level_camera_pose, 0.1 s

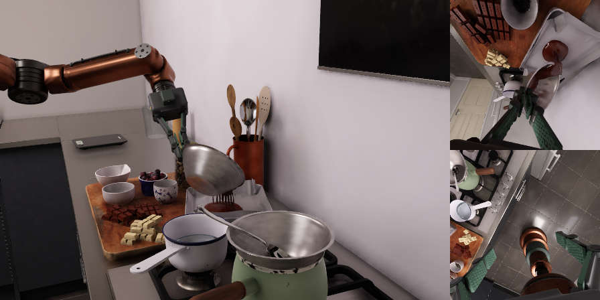R -361 75 526, 0 100 0, -39 0 -92, 138. L -113 296 1051, 28 68 -68, 96 -14 25, 5. Camera 1388, -1 27 96, 100 2 0
R410519381500600500461500408138 L472574513528568432596486525005

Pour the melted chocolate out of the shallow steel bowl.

L473573513529564429595492531000
